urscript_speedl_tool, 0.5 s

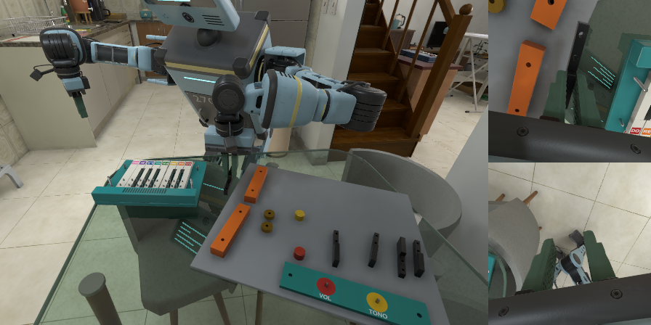R -547 343 815, 0 100 1, -61 0 79, 32. L -27 382 531, 1 100 1, -99 1 16, 9. Base. Camera 479, 1 55 83, 100 -2 0

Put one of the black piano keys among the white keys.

speedl(in_tool([0.000, 0.000, 0.000, 0.00, 0.00, 0.00]), a=5) # right
rq_move(181) # right
speedl(in_tool([-0.067, 0.223, 0.006, -0.01, 0.00, -0.21]), a=5) # left
rq_move(240) # left
set_base([0.000, 0.000, 0.000])
